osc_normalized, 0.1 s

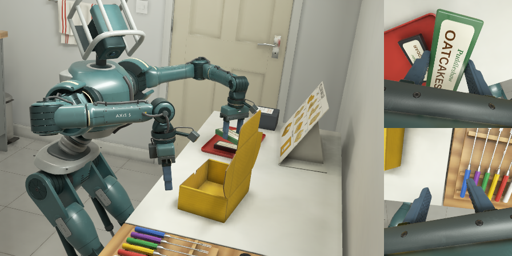R 455 -335 964, 17 -1 -99, 46 -89 8, 60. L 466 278 904, 0 0 -100, -54 -84 0, 57. Base. Camera 930 -1521 1609, -31 88 -35, 93 36 9

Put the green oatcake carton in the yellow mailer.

[0.000, 0.000, 0.000, 0.000, 0.000, 0.000, -0.09, 0.025, -0.170, 0.023, 0.004, -0.003, -0.146, 0.01, 0.000, 0.000, 0.000]
